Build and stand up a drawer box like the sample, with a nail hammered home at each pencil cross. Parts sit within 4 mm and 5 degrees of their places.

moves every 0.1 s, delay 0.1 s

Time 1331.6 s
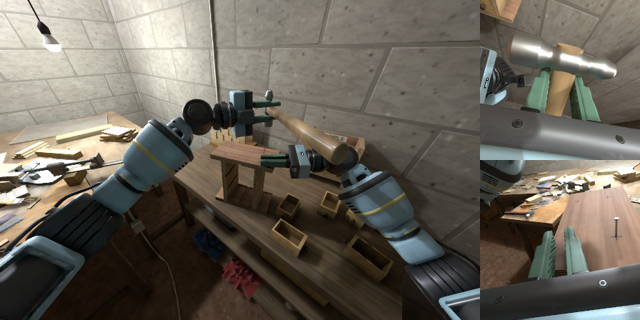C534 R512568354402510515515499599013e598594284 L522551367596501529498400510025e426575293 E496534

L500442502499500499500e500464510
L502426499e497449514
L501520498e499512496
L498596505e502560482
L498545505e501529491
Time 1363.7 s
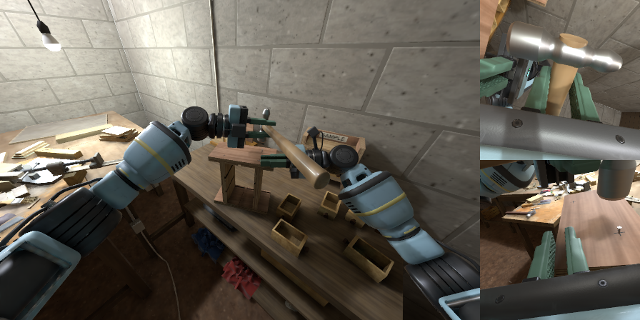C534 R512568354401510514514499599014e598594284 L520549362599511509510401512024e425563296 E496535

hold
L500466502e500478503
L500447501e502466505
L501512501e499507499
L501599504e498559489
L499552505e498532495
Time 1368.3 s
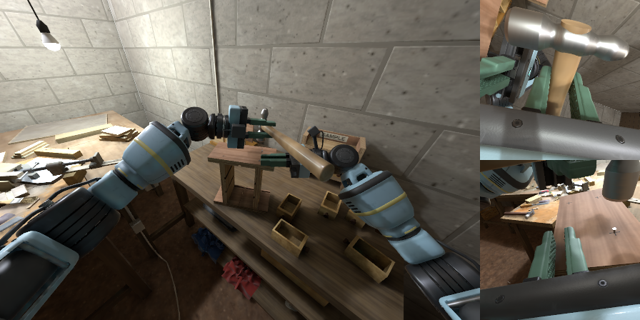C534 R512568354402510515515499599013e598593283 L520548362599511509510401513024e424562296 E496535

L497472498505499501500
L494474495509497503500
L490479493513496505500e478485498
L488487492516496506500e475488496
L487491492516496506500e476491495
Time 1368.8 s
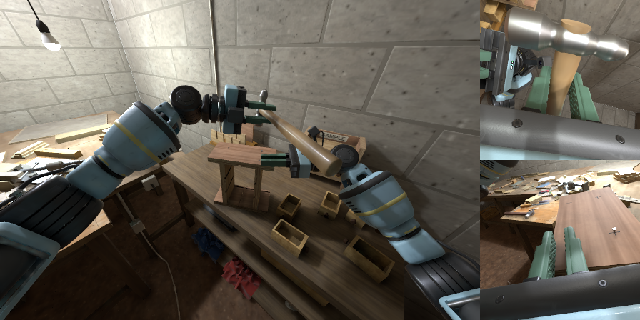C534 R512568355402510515515499599013e598594283 L517536359597516517517402494024e416554296 E496535

L488491492516496506500e478491495
L488490492516496506500e477488494
L488490491516496506500
L487489491516496506500
L488489492516496506500
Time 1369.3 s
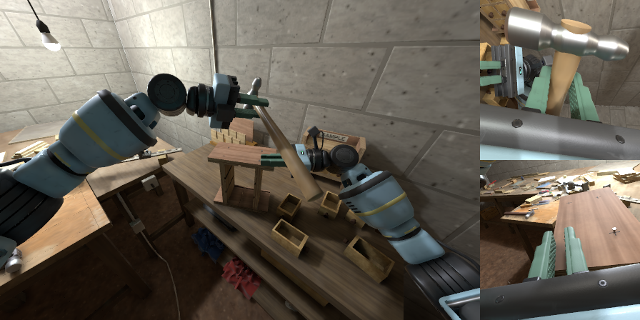C534 R512568354402510515515499599013e598594283 L510531353593521530530411467024e404548292 E496535

L488490492516496506500
L488490492516496507500
L487489492516496506500
L488489492516496506500e483485490
L488489492516496506500e483484489
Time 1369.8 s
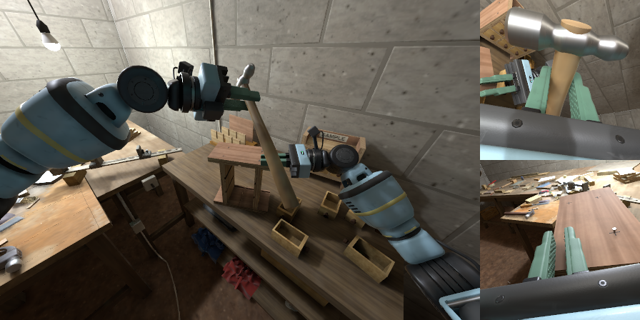C534 R512568355402510515515499599013e598594283 L503525348588520544544429445024e394541287 E496535

L488489491516496507500
L488490491516496507500
L488489492516496506500
L488488492516496506500
L488489492516496506500
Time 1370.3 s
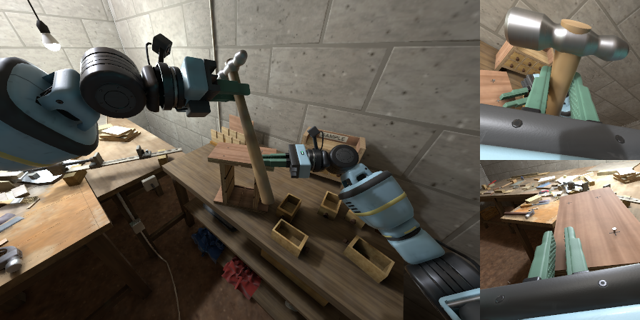C534 R512568355402510515515499599013e598594283 L496519343582516556556454431024e386536281 E496535

L487488492516496506500
L487489492516496506500
L488488491516496506500
L489488491516496506500
L490489493514496505500
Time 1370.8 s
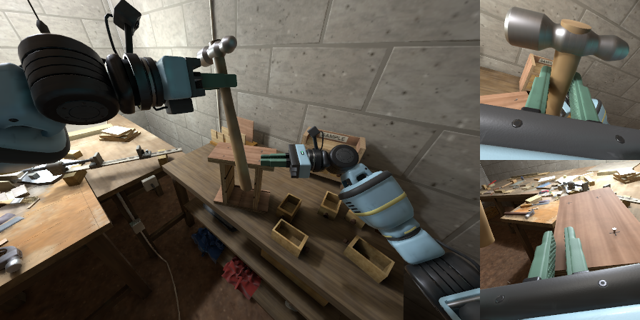C534 R512568355402510515515499599013e598594283 L490512338575507565565484426024e381535277 E496535

L491491494512496505500
L493494496509497504500
L494495497507498503500
L497497499504499501500
hold
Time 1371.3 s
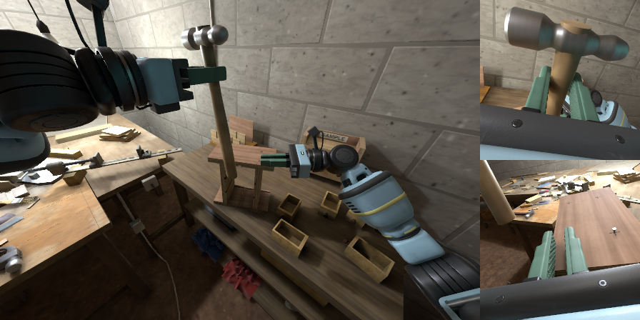C534 R512568355402510515515499599013e598594283 L486509335572501570570500428024e378535274 E496535

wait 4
L500500502
hold
hold
L500500502500500500510
L500500502500500500505
hold
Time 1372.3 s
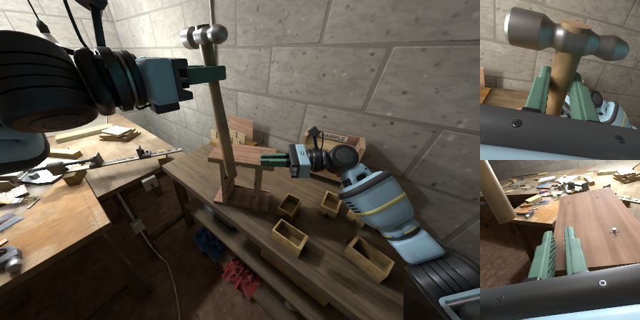C534 R512568355402510515515499599013e598594283 L486509335572501569570499428032e378535274 E496535

hold
L500500501501500500500
hold
L500500502
L500499502501500499500
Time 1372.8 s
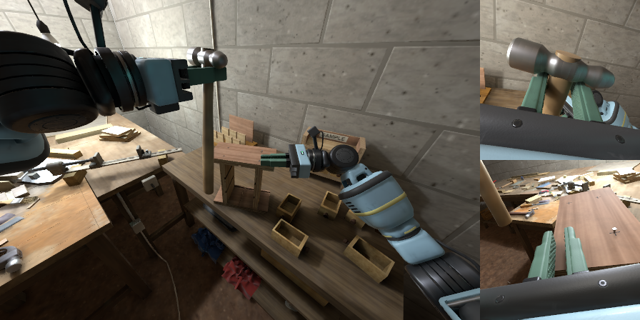C534 R512568355402510515515499599013e598594283 L486509335572501569569500428029e378535274 E496535

hold
hold
hold
L500500501500500500471
hold
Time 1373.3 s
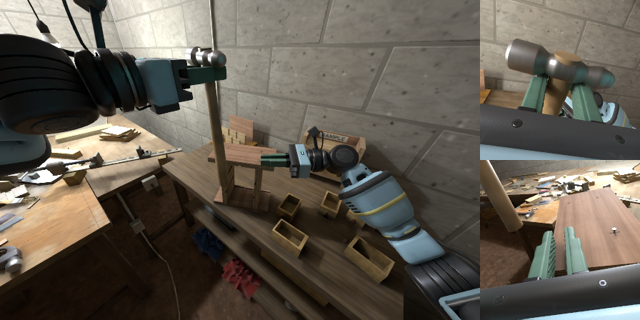C534 R512568355402510515515499599013e598594283 L486509335572500569569500428029e378536274 E496535

hold
hold
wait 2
L503503504497501499500
L506506507493502497500
L509508510490503496500
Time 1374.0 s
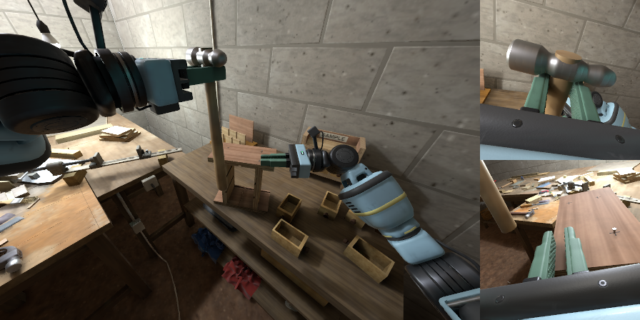C534 R512568355402510515515499599013e598594283 L487510336573501569569496427025e379536275 E496535

L510510512487504495500
L512512513485505494500
L513513513484504493500
L512513513484504493500
L513512513484505494500
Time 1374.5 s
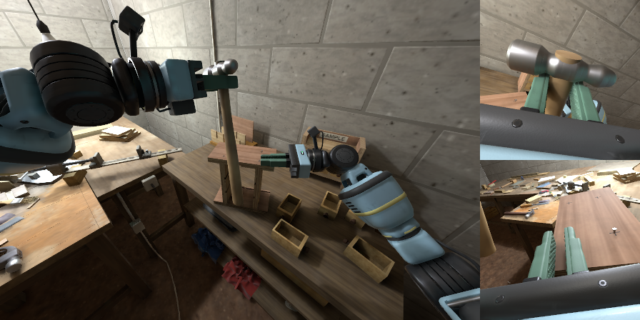C534 R512568355402510515515499599013e598594283 L493516341578510562561469427025e384536279 E496535

L513512513484505494500
L513512513484504493500
L512512513484504493500e511503508
L512512513484505493500
L512512513484505494500
